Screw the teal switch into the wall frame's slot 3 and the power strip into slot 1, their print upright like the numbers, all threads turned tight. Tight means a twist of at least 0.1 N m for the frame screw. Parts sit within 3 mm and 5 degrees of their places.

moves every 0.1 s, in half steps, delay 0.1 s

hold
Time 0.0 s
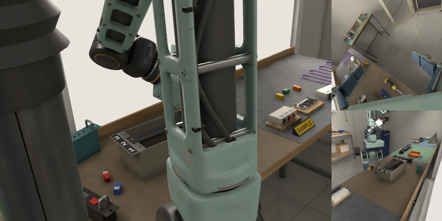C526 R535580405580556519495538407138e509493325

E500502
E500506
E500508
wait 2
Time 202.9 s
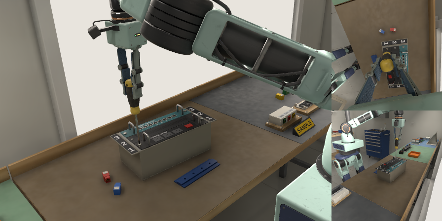C526 R475590465500600500452500588031e503532382

R499508504501610498500e489528501
R497502503500570497500
R499494502500518497500
R500494497500456500500
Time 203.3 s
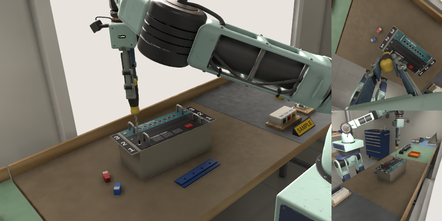C526 R474590465500600500511500599031e502535383

R502494494502408501500e507480492
R501498493502388501500
R501500493500386500500e510476495
R501500496500384500500
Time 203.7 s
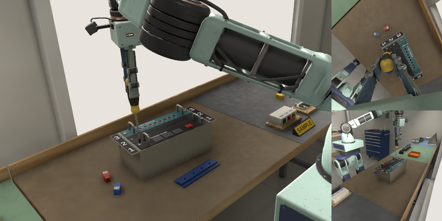C526 R475589464500600500448500585031e504530381

R503498497499382502500e514472499
R505498497499384502500
R507500498500384500500e514472502
R506498500500384500500
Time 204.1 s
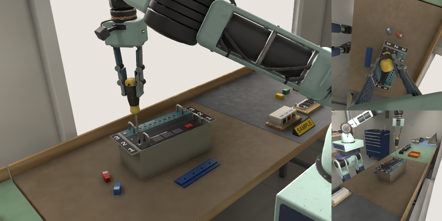C526 R476589464500600500400500503031e508523381

R506498500500386500500e517472504
R506498502500384500500
R503500503500384500500e519472509
R502498504499384502500
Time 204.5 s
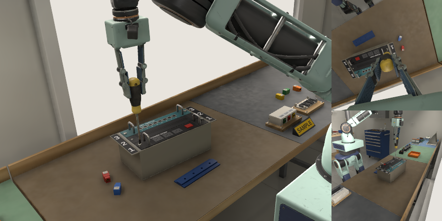C526 R477589464500600500426500433031e512517383

R503500505499384502500e521474513
R503498505502384501500
R502500504502384501500e522474514
R499498504500384500500
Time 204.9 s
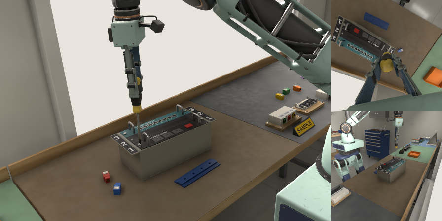C526 R478589465500600500515500401031e517511386

R498498506500384500500e519480521
R498498506499384502500
R497500503499384502500e520482520
R495498503500386503500
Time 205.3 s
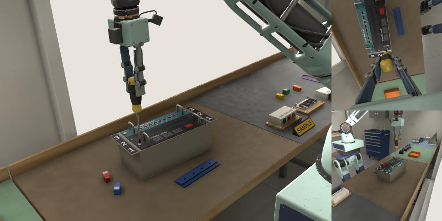C526 R477589466500600500580500440031e521507391

R494500500502392501500
R497498500502432501500
hold
hold
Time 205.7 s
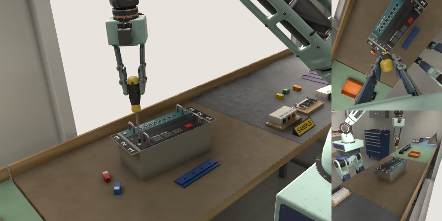C526 R476589466500600500600500498031e525504394

R500500500498500499500
hold
hold
R502508501e494506495
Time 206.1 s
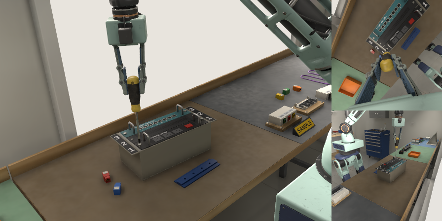C526 R476589466500600500600500498031e524504394

R502514501500508500500
R501512498500548500500
R504508498501592498500e482514481
R504508498501614498500e477520475
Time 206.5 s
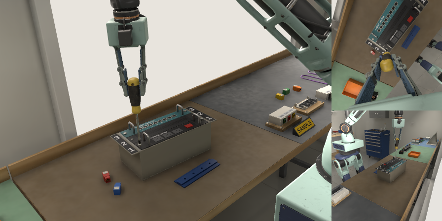C526 R477590466499600500593501464031e522506392

R503508497500616497500e476522476
R501508496500616497500e474524475
R502508494500618497500e475526473
R501508493501618496500e476528476
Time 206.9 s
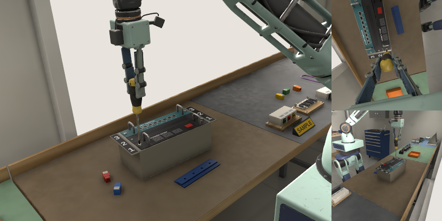C526 R478590466499600499542500409031e517510387

R498508493501618496500e474530478
R497508495500618497500e474532481
R497508495500618497500e476532482
R497508495500616497500e476534485
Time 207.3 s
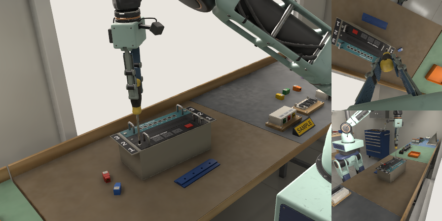C526 R477590464499600500457499410031e512516383

R495510496500618497500e476536485
R494510498500618497500e478536489
R494510498500618497500e478536492
R494510500500618497500e480536493
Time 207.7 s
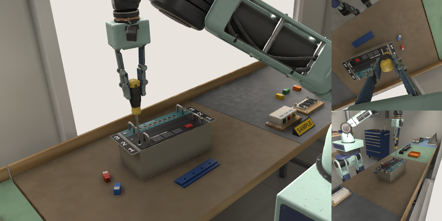C526 R476590464499600500403499475031e508523381

R494510500500618497500e480536496
R495510503500618497500e483534498
R495510503500618497500e484534500
R496510505500618497500e486532501
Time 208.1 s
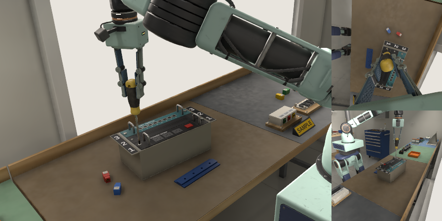C526 R475590464499600500419500559031e505529382

R498510506500618497500e486532501
R499510504501618498500e486530501
R499510504501610498500e489526501
R500502503500568497500
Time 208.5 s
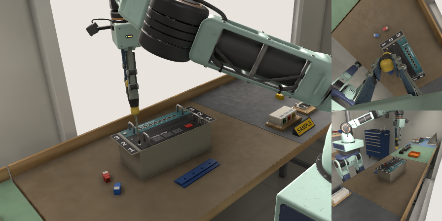C526 R475590465499600500493500600031e502534382

R499496502500518497500
R500494497501456498500
R501494496502408501500e508480494
R502496494499388502500
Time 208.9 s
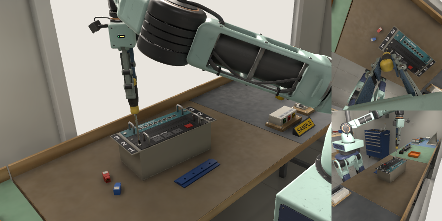C526 R475589465500600500478500598031e503533382

R502500494500384500500e508478497
R501500496500384500500
R502498494500386500500e513474498
R505498497499384502500
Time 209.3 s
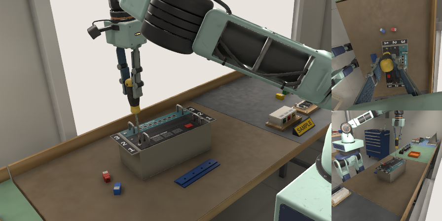C526 R475589464500600500411500545031e506527381

R506498500499384502500e516472500
R506498500500384500500
R506500500500384500500e517472504
R506500502500386500500
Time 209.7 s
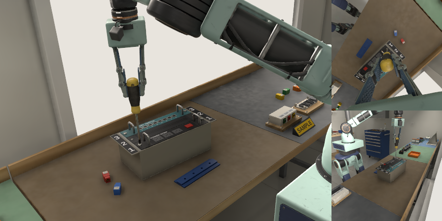C526 R476589464500600500408500461031e510520382

R505500504499384502500e521470510
R503498503499384502500
R502498504500384500500e521472513
R502498504502384501500e519476514
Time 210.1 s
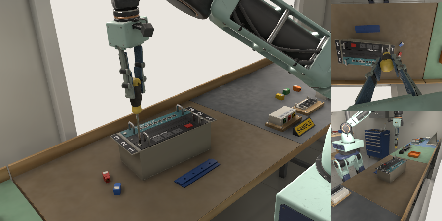C526 R477589464501600500471500404031e514514385

R500500506500382503500
R500498506499382502500e521476518
R499498507500384500500
R496500505500384500500e520480520
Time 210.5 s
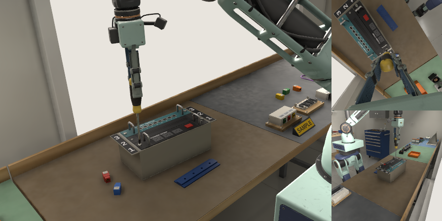C526 R477589466500600500556500417031e519509389

R495498503502384501500
R496498502500384503500e521482518
R496500502499392502500
R496500502500432500500
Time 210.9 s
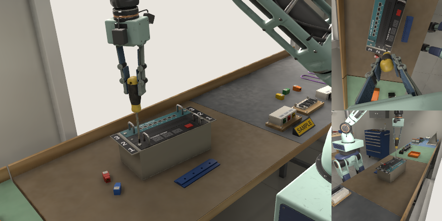C526 R477589466500600500598500478031e523505393

R499498502500476500500
hold
hold
R500508500
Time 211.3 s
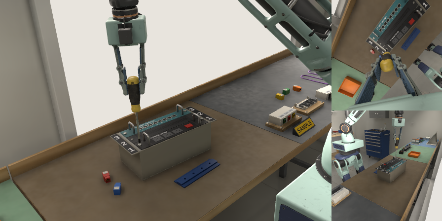C526 R476589466500600500600500499031e524505394

R501516498500508500500
R504512498500548500500e486510488
R504508498500594500500e479516479
R503508497500614497500e476522476
